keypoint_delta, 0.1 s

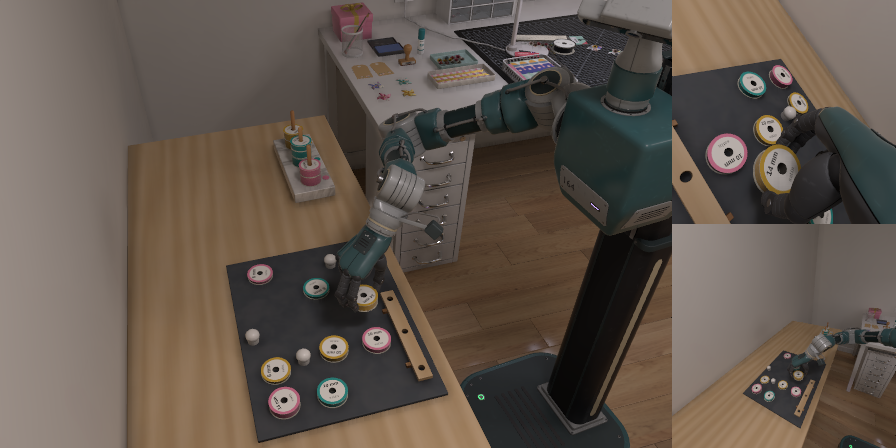R 32 855 799, -1 100 -1, -74 -1 -67, 49, tips 15 14 124, 24 78 125, 6 78 125, -10 41 57, -22 42 51. Base. Camera 948, -2 64 76, 100 3 0

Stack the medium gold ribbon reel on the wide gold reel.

R484488556491499490510500513t501515498i499492499m500492498r499501499l500500499 B500500500
